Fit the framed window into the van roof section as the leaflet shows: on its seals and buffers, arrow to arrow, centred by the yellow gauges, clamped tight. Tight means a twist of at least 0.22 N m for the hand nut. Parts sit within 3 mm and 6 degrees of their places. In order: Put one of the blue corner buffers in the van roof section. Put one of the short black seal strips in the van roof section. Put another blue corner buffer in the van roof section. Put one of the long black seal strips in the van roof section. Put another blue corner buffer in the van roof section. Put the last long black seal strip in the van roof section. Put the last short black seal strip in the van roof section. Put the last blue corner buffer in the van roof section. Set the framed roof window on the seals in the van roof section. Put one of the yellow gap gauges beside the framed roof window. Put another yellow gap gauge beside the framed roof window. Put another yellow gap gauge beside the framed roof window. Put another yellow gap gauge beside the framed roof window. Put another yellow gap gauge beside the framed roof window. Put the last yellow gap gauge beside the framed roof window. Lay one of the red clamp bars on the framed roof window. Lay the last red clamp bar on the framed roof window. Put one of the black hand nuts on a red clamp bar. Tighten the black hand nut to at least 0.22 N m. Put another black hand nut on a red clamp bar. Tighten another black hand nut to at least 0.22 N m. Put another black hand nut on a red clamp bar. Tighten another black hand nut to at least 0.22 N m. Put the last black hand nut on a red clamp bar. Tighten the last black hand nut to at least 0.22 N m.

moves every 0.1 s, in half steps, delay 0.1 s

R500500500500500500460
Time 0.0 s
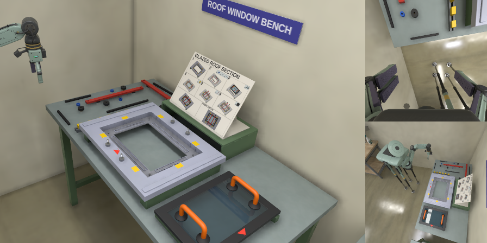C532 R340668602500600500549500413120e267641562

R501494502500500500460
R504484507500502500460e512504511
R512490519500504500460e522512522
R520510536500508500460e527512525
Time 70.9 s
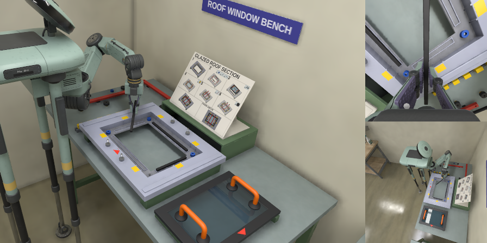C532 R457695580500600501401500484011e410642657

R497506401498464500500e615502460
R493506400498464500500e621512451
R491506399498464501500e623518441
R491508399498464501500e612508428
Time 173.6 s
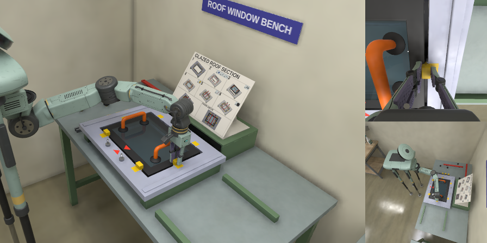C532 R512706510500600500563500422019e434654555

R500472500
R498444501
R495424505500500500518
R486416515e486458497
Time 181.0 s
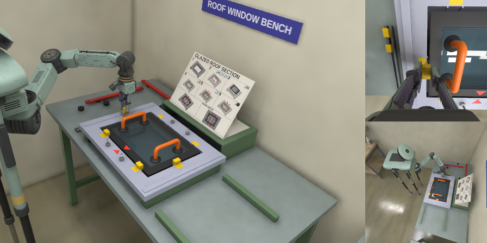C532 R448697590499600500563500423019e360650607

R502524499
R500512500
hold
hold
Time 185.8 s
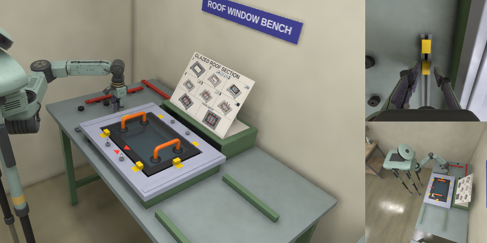C532 R431721625500600501564501423037e342666610

R500516500
R500508500
hold
hold
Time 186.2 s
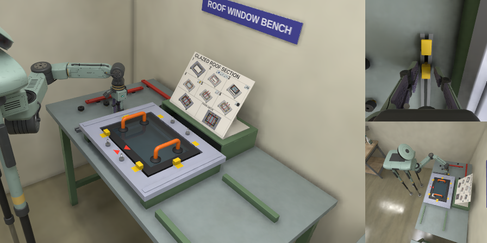C532 R431723625500600501564501423037e342667610

R500500500500500500474
hold
hold
hold
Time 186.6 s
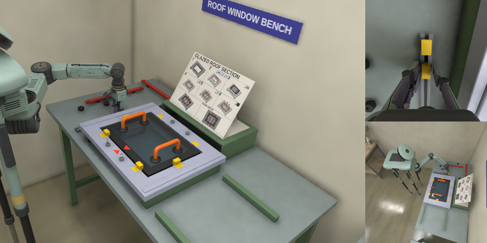C532 R431723625500600501564501423024e342667610

hold
hold
hold
hold
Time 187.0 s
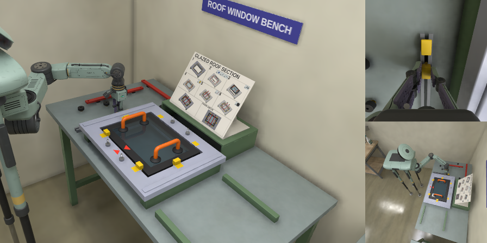C532 R431723625500600501564501423019e342667610

hold
hold
R500486500
R500468500
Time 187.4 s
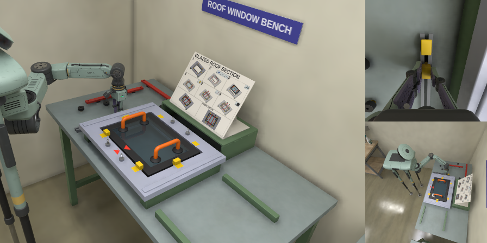C532 R431722625500600501564501423019e342667610

R505444497500496500500e509466496
R512426495500490500500e512460495
R523410489500482500500e524454493
R533408483498474500500e539448491
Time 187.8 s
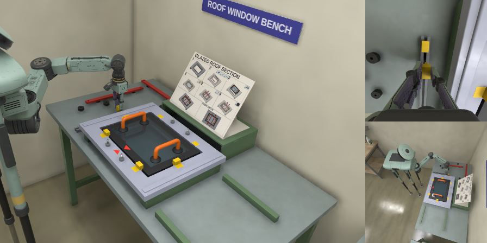C532 R434707623500600501570500428019e345658609

R540416481500468502500e546448488
R544430480500464500500e548458489
R544456480500462500500e544470490
R544480480500462500500e541478491
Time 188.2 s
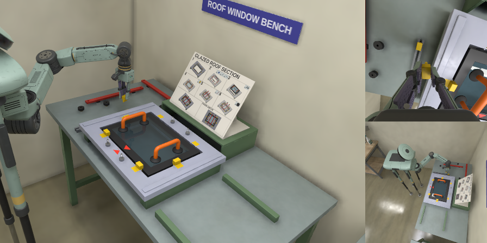C532 R443692619500600500586500449019e356649607

R544492480500464500500
R544494480500464498500
R544494480500464498500
R544494480500464500500
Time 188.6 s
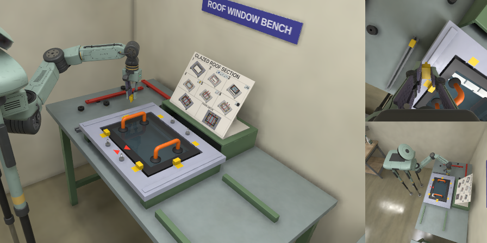C532 R453690615500600500597500475019e365646605

R546496478500462500500
R546498478500462498500
R544498478500462498500e536488486
R544498480500464500500e541486483
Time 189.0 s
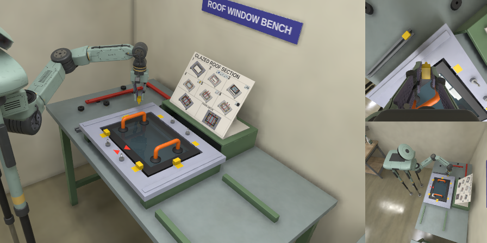C532 R464689609500600500600500507019e374645603

R544498480500464500500
R546502478500462498500
R546504478500462498500
R542504479500464500500
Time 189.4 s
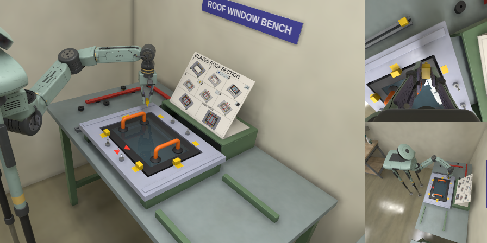C532 R474690605500600500594500535019e384644599

R544504478500464500500
R544506480502464499500e540496479
R539510483502468499500e533498481
R533514483500474498500e530504487
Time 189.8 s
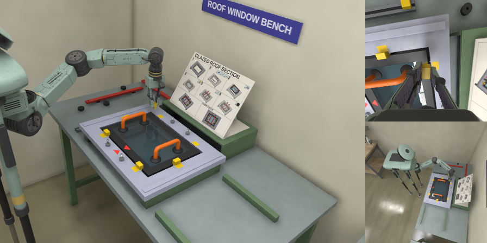C532 R483691601500600501582500557019e393644595

R521530489500482500500e517512496
R512542495500490500500e507516504
R505536497
R502524500
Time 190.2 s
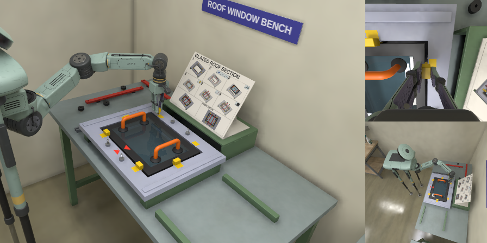C532 R485698600500600500578500563019e396647595

R500510500
R500504500500498500500
hold
hold
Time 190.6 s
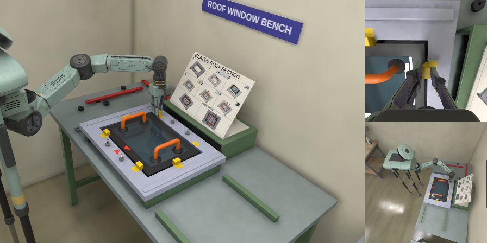C532 R485700600500600500577500563019e396647595

hold
R500502500
R500506502
R500510502
R500512500
R500512500
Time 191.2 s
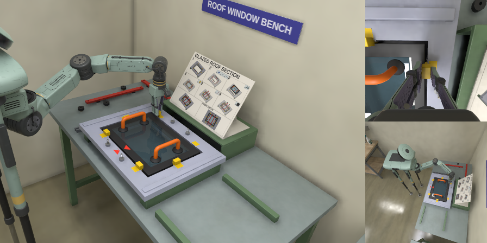C532 R485701600500600500577500563019e396648596

R500510500
R500510500
R500512500
R500512500
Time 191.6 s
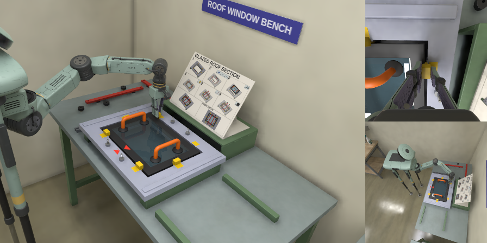C532 R486704600500600500577500563019e396650596

R500510500
R500512500
R500510500
hold
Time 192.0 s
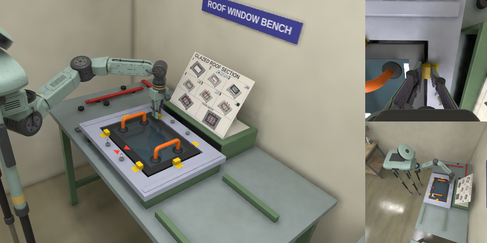C532 R486706600500600500577500563019e395651597

hold
R500504500500500500512
R500502500
R500490502
R498474501
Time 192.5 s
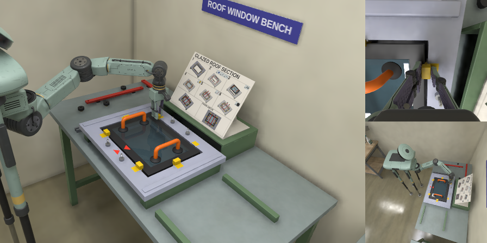C532 R485706600500600500577500563028e395650597

R495456503500504500500e498476491
R490448508500512500500e494472492
R480458516500522500500e483482502
R470476524500530500500e471492511
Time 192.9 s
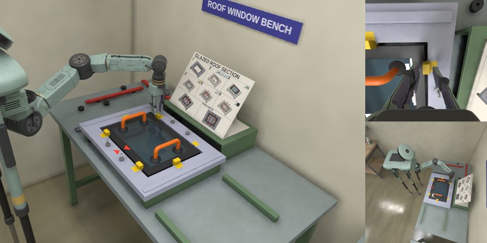C532 R484697601500600501581500558031e393646596

R465488527500536500500e468496515
R467492527500538500506
R467494527500536502500
R464498528500536502500
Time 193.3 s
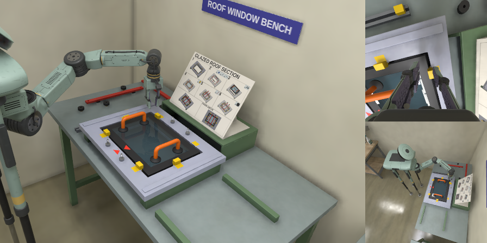C532 R475694608500600501595500531037e386646599

R465498527500536500500
R464500528500536500500
R464502528500536502500e469502511
R467504527500536502500e469500509
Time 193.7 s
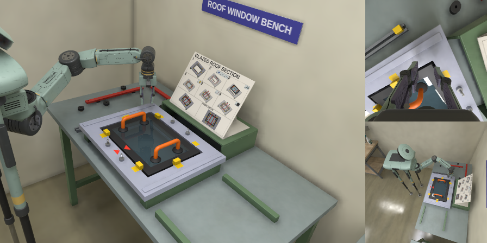C532 R468694613500600500600500508037e379647602

R467504527500536500500
R465504527500536500500
R464506528500536500500
R467506527500536500500
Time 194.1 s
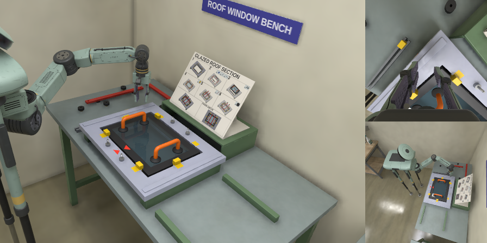C532 R460695620501600500597500477037e372649605

R465508527500536502500
R465508527500536502500e470508507
R466510529500536500500e470506507
R464512528500536500500e470508507
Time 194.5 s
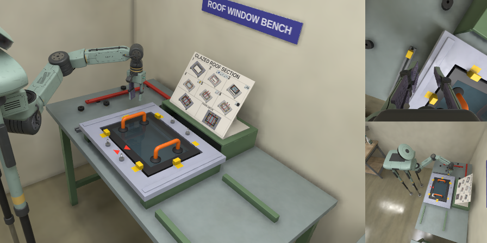C532 R453696625500600500589500454037e365651607

R465516527500536500500
R467522527500536500500
R472534524500532502500
R474548521500526502500
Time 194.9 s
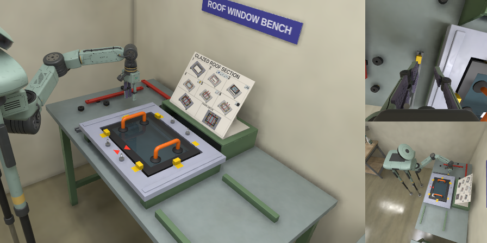C532 R446700631501600500573500432037e359655608

R480554514500518500500
R487548509502512500500e485520505
R495536505502508500500e491510502
R498522501
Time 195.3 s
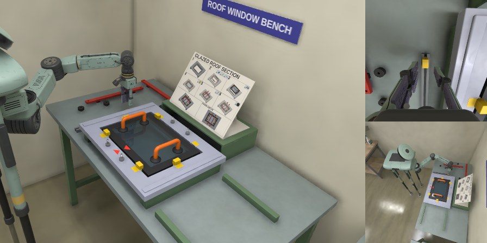C532 R442711633500600500563500423037e355660610

R498512500
hold
hold
hold
R500512500
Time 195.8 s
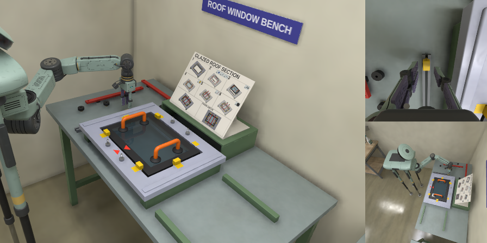C532 R442713633500600501563501422037e355661610

R500524500
R500532500498498500500
R502532500
R500530500
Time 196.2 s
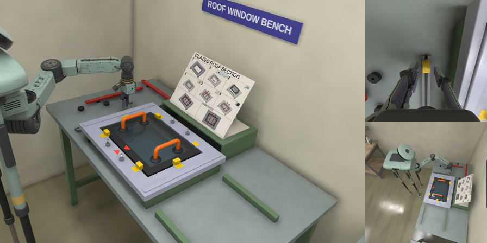C532 R442719633500600500563500423037e355665610

R500524498
R500514500
R500508500
hold
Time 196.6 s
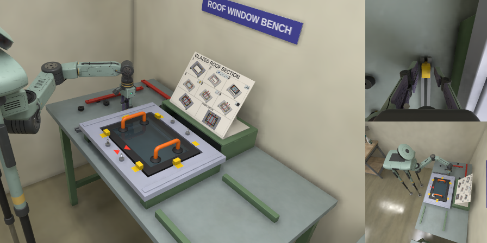C532 R442723633500600500563500423037e354667611

hold
R500500500502500500474
hold
R500500500500500500500
